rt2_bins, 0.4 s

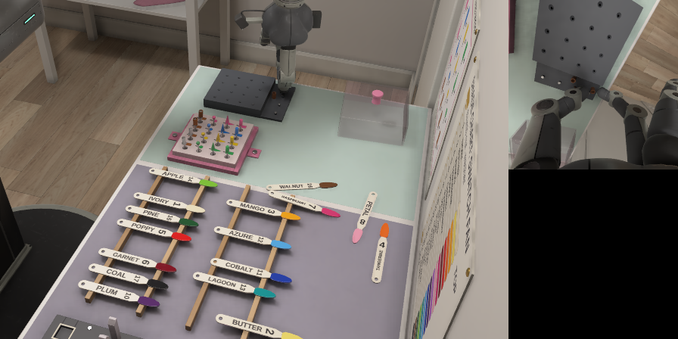R 598 291 33, -2 3 -100, -33 94 4, 14, tips 0 -20 176, 30 122 159, 0 18 178, -30 124 157. Base. Camera 799 -741 739, -18 71 -68, 96 26 3

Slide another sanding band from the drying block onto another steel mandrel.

0 128 128 124 128 127 126 231 128 128 128 128 128 128 128 128 128 128 128 128 128 128 128
